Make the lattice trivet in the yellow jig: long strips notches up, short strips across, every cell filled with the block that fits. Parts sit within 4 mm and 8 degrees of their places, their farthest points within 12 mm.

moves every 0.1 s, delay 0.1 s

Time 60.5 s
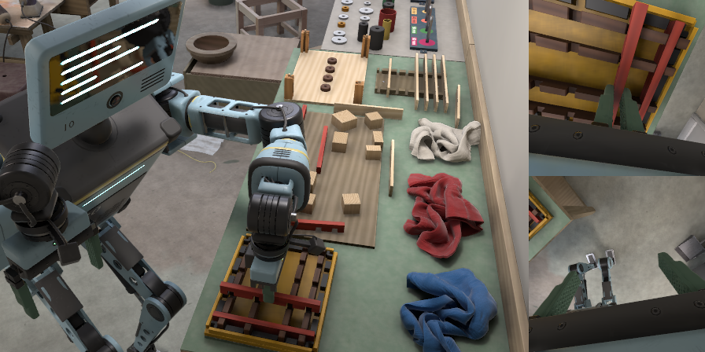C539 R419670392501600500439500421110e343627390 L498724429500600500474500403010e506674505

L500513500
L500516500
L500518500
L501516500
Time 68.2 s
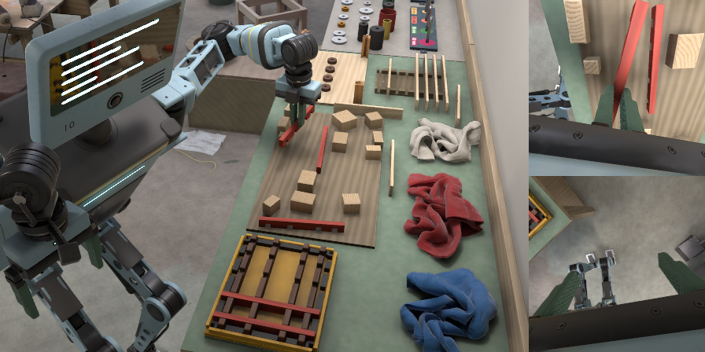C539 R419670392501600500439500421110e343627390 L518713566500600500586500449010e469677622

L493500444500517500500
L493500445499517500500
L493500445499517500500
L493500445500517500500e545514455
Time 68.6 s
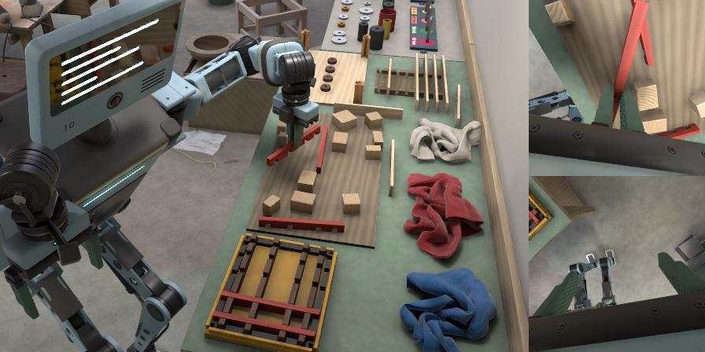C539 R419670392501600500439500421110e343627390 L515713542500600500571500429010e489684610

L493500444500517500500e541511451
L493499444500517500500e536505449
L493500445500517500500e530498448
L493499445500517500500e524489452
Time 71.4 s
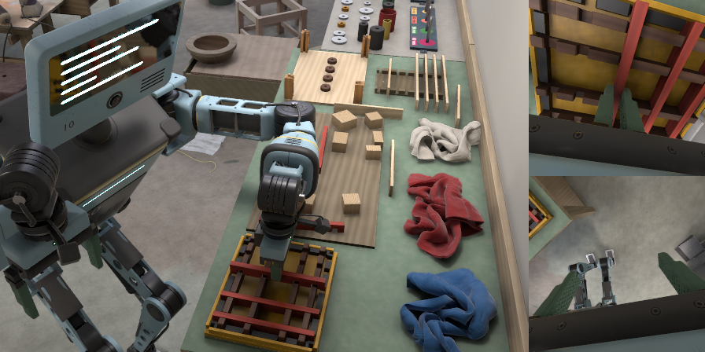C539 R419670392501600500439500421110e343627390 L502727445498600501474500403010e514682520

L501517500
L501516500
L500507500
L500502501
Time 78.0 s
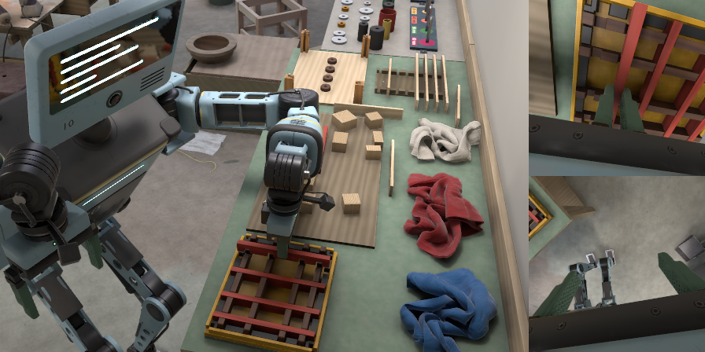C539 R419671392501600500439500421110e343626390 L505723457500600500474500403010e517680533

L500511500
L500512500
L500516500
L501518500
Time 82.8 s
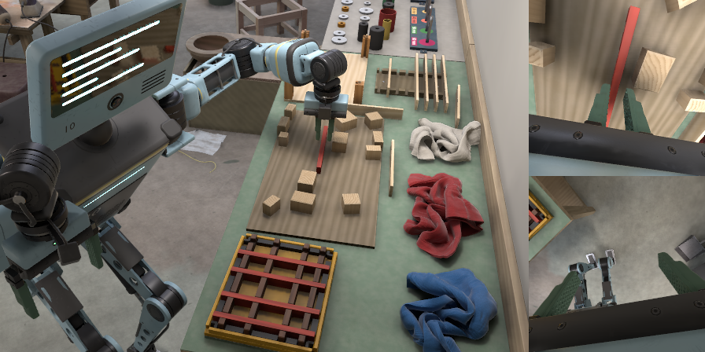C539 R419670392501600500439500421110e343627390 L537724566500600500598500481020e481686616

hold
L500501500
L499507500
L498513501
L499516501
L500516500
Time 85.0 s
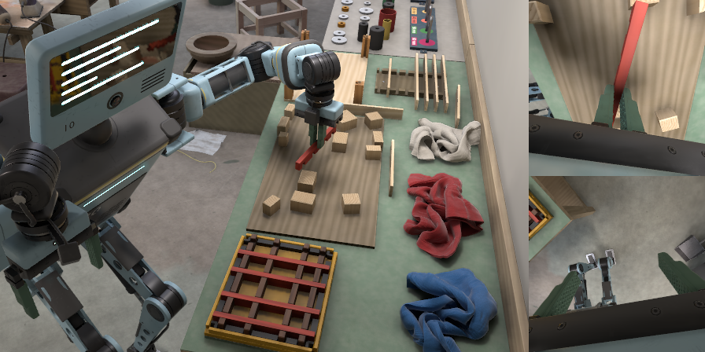C539 R419670392501600500439500421110e343627390 L529713540500600500581500442010e493684606

L485500446500525500500
L485500447500525500500
L485500447500525500500e525494460
L485500447499525500500e522493458
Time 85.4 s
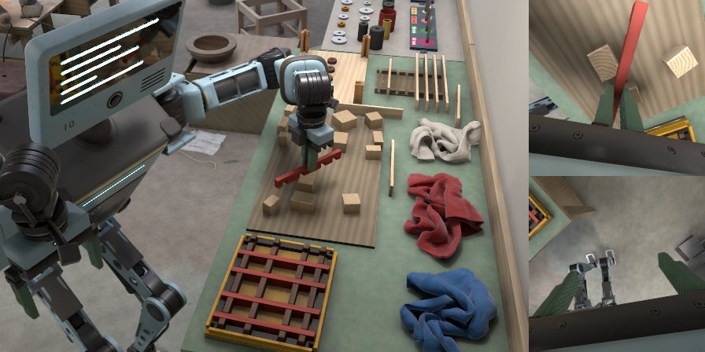C539 R419670392501600500439500421110e343627390 L521713514500600501550501413010e508681586

L485499447499525500500e520493455
L485499447500525500500
L485500447500525500500
L485502447500525500500
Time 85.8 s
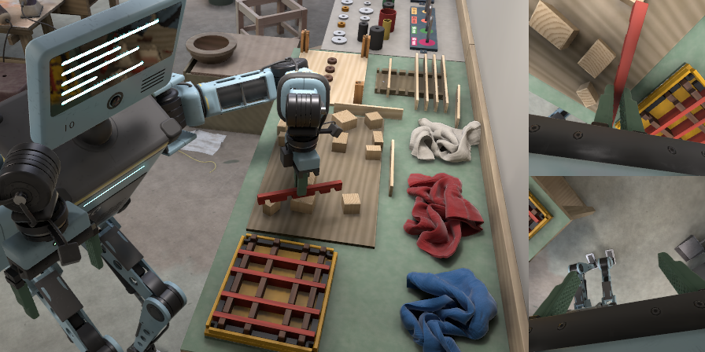C539 R419671392501600500439500421110e343627390 L515713494500600501519501402010e514679571

L486505448500524500500
L487510451499522500500e504499454
L489514458499520500500
L492516472499514500500
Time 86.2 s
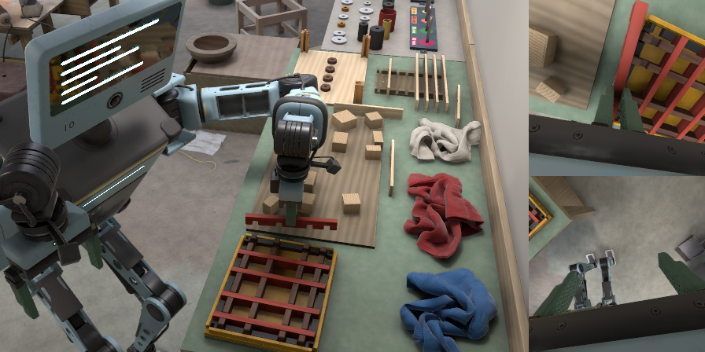C539 R419670392501600500439500421110e343627390 L509716472500600500484500401010e518679549

L496517486500507500500
L499510495
hold
hold
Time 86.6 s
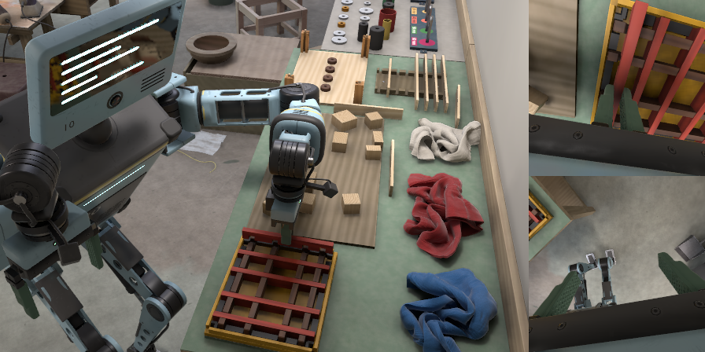C539 R419671392501600500439500421110e343627390 L508722466500600500474500403010e518681541

L500500501
hold
L500501501
L500502501
L500504501
L500506500
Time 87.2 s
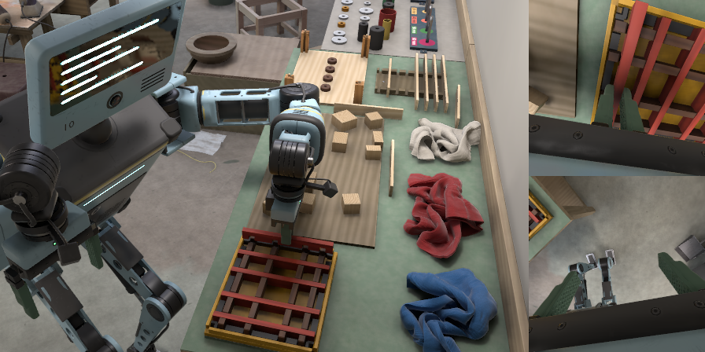C539 R419671392501600500439500421110e343627390 L508722467500600500474500403010e518681542

L500508500
L500510500
L500512500
L500515500
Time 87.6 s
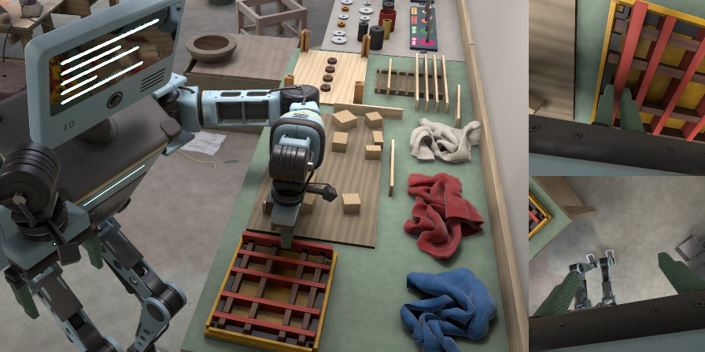C539 R419670392501600500439500421110e343627390 L508725467499600500474500403010e518683542

L500518500
L500518500
hold
L500503500
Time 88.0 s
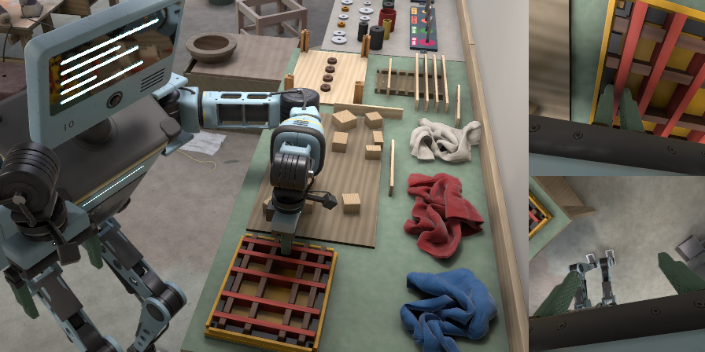C539 R419670392501600500439500421110e343627390 L508730467499600500474500403010e518686542

L500501500
L500500500
hold
hold
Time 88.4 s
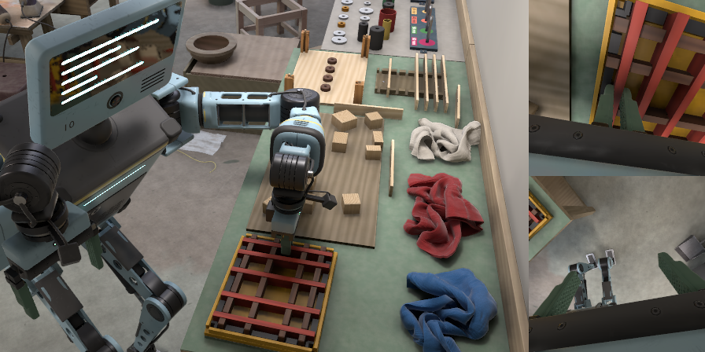C539 R419671392501600500439500421110e343627390 L508730467499600500474500403010e518686542

hold
L500501500500501500510
L500501500500501500507
hold
hold
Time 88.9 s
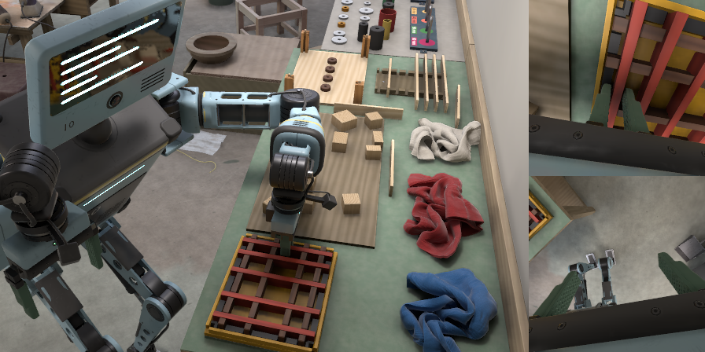C539 R419670392501600500439500421110e343627390 L508730467499600500474500404017e518686542

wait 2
L500496500
L500491500
L500484500
L499480502e500488502
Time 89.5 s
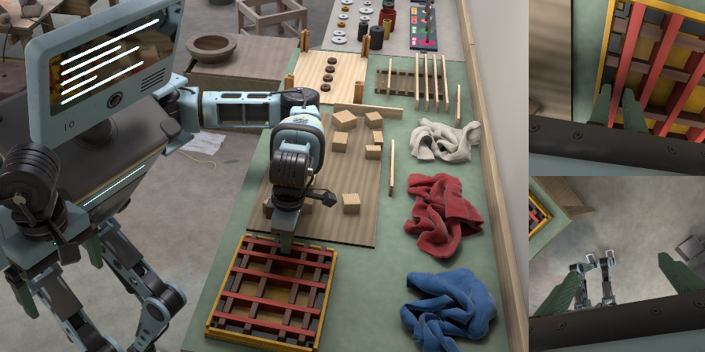C539 R419670392501600500439500421110e343627390 L508727467499600500474500404017e518685542

L496477516500505500500
L494479532500511499534
L492485542500514499500
L491494547500515500500
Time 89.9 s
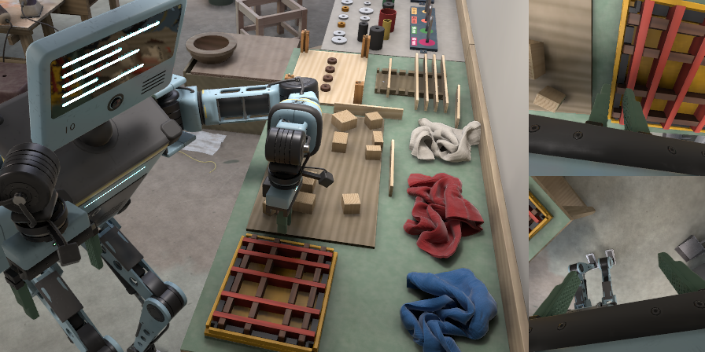C539 R419670392501600500439500421110e343628390 L505718478500600500461500408034e518680552

L491500548500516500500
L491503547501516500500
L491508543501515500500e488502544
L493511537500512500500e487505540
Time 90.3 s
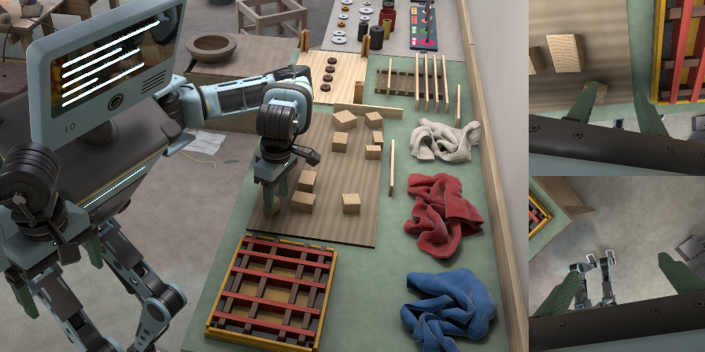C539 R419671392501600500439500421110e343628390 L502718496500600500443500418051e515682567

L496513524500508500500e490506527
L498514512501504501500
L500508504
L500503501
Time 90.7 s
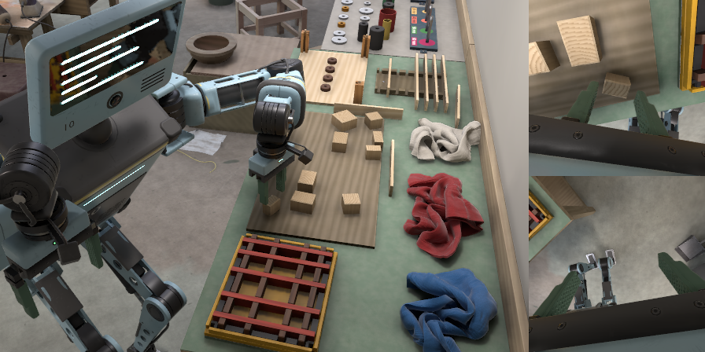C539 R419670392501600500439500421110e343627390 L500724505500600500435500424051e511684580

L500500500500500500500
hold
L500501500
L500507500
L499513500
L499512500500501500500
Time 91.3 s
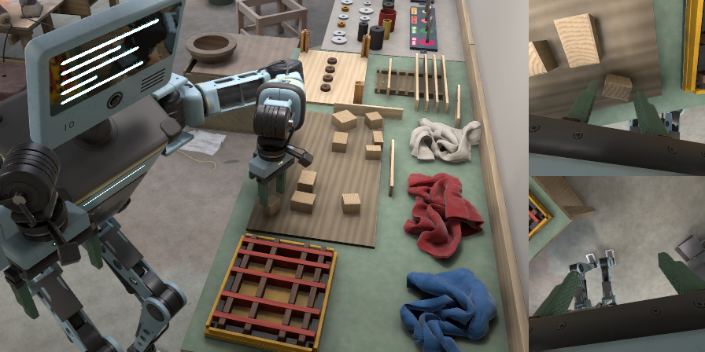C539 R419671392501600500439500421110e343627390 L500726505500600500435500424051e511685580

L500509500500501500460
L500505500500500500460
L500502500500500500460
L500502500500500500490
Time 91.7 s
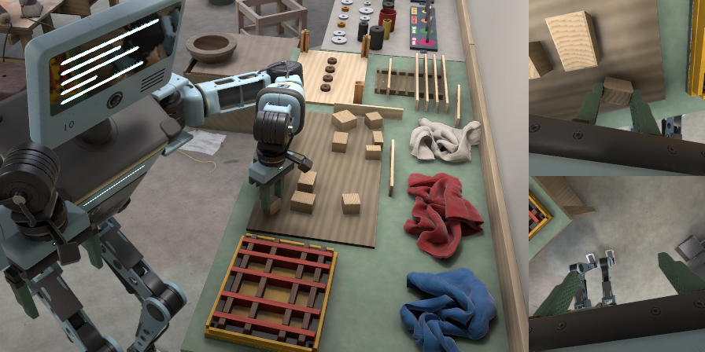C539 R419670392501600500439500421110e343627390 L500729505500600500434500425037e511686581

L500502500500500500490
L500502500500500500490
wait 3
L499496500
L499490500
L500478500
L500470497
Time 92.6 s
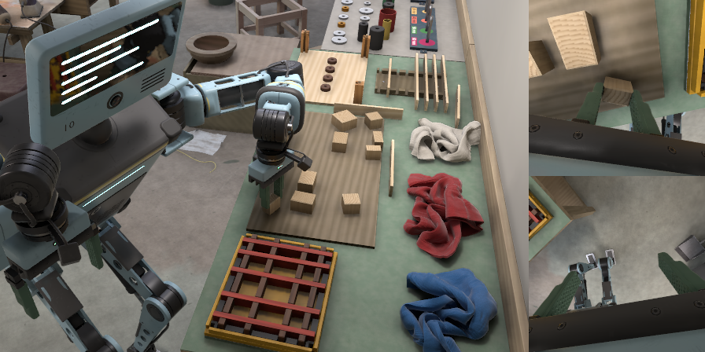C539 R419671392501600500439500421110e343627390 L500727505500600500434500425037e511686580

L501466484500497500500
L504468469500495500500e512482463
L506477456500494500500e513483454
L506487449500493500500e510481451
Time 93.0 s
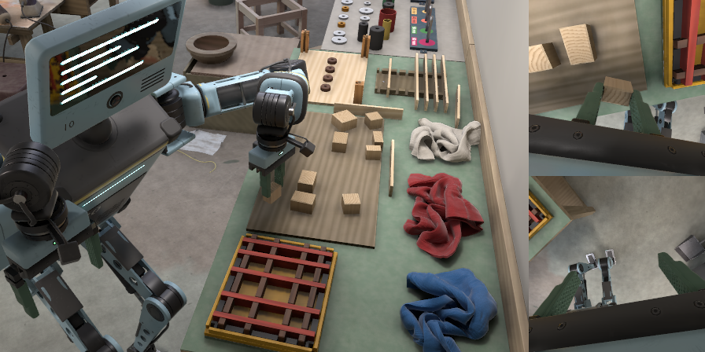C539 R419670392501600500439500421110e343627390 L501714499500600500437500422037e514680571

L506495448500492500500e507484451
L507497446499492500500e504488450
L507501446499492500500e502495450
L507500446499491500500e499496450
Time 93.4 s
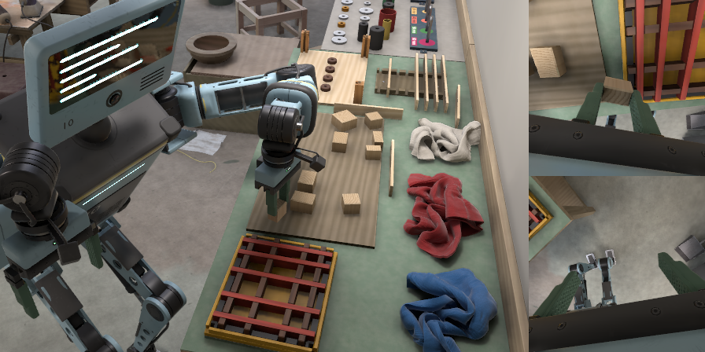C539 R419670392501600500439500421110e343626390 L503710477500600500446500416037e517674550

L506500446500492500500e493495450
L507500446499492499500
L507500446499492499500
L507501446499492500500
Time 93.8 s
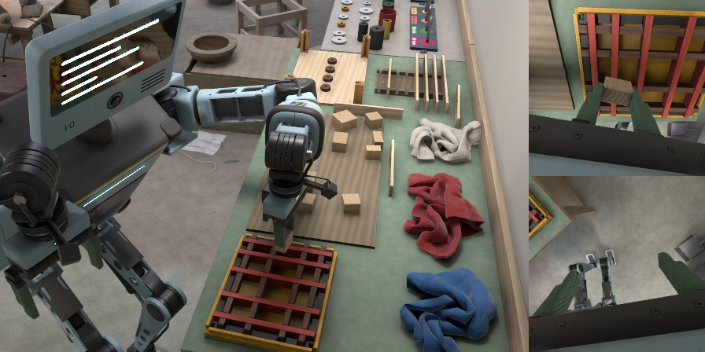C539 R419671392501600500439500421110e343627390 L507710450500600500459500409037e513671522

L507503446499492500500
L507506447499492500500
L507511452500493500500
L506515459500494499500
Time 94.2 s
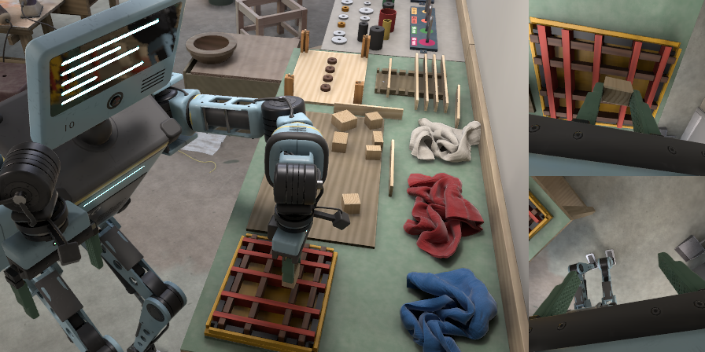C539 R419670392501600500439500421110e343627390 L509711430499600500468500405037e506671506

L504518475499496499500
L502518489
L502512498
hold
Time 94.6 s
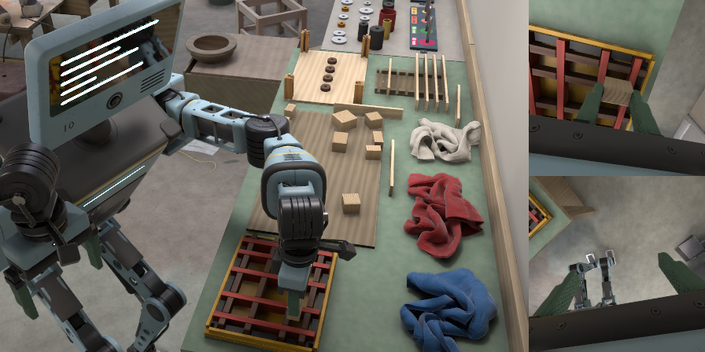C539 R419671392501600500439500421110e343627390 L510717418500600500474500403037e498674494

hold
hold
L502502500500500499500e500497501
L503504500
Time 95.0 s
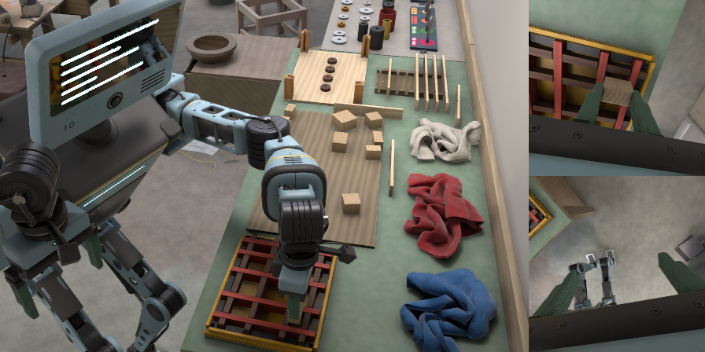C539 R419670392501600500439500421110e343627390 L510719418500600500474500403037e498675494

L501505500
L500508500
L500511500
L500514500
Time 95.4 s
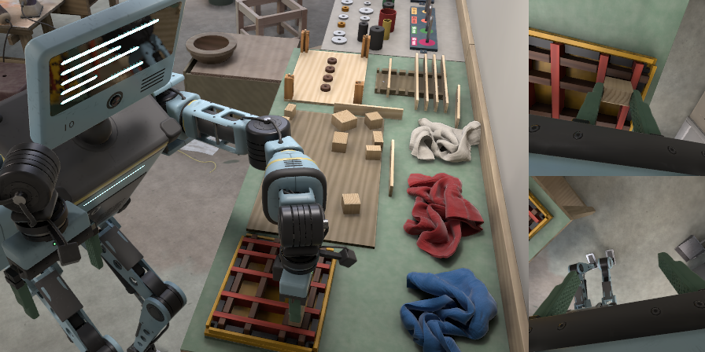C539 R419671392501600500439500421110e343627390 L511721418501600500474500403037e499675494

L500516500
L500517500
L500516500
L500512500
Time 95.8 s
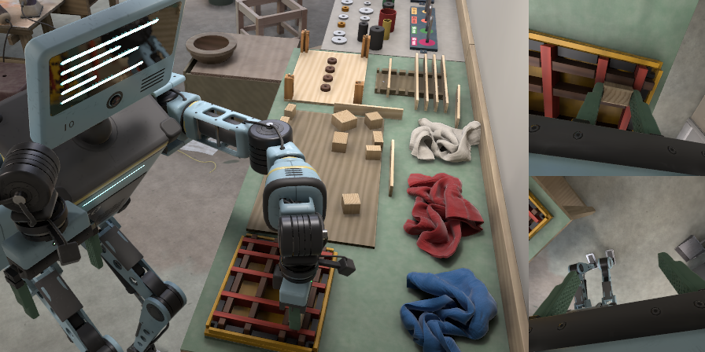C539 R419670392501600500439500421110e343627390 L511727418501600500474500403038e500678495

L500507499
L500502499
L500500500500500500500
hold
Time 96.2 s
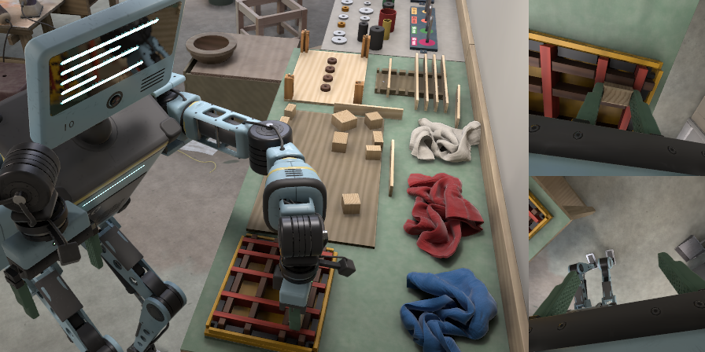C539 R419671392501600500439500421110e343627390 L511727418501600500474500403037e499679494

hold
L500500500500500500510
L500500500500500500507
hold
hold
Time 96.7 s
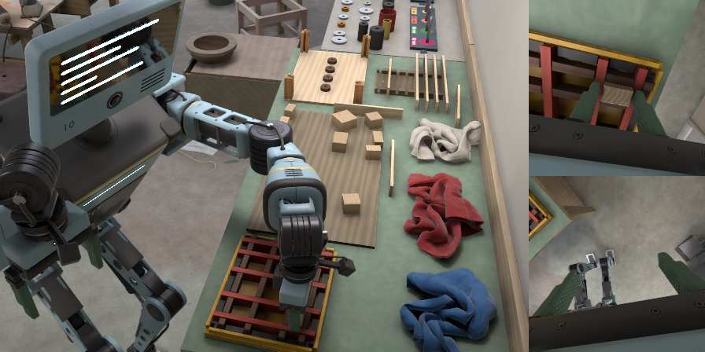C539 R419670392501600500439500421110e343627390 L511727419501600500474500403044e500679495

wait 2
L500496499
L500491500
L500485500
L501480503
